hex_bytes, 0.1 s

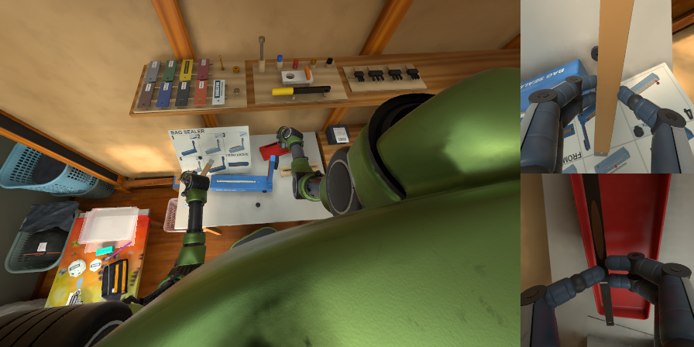R 132 942 632, -6 98 16, 35 17 -92, 1, tips 0 -12 128, 12 7 130, -12 7 130. L -330 864 330, -7 97 23, -88 -16 44, 19, tips 0 19 144, 12 -18 145, -12 -18 146. Base. Head -27 66. Camera 997, 0 91 40, 100 0 0

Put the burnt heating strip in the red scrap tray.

80180785C800800800FFF800800800800800800800800800800800800800800800F68800800800800800800800800800800800800800800
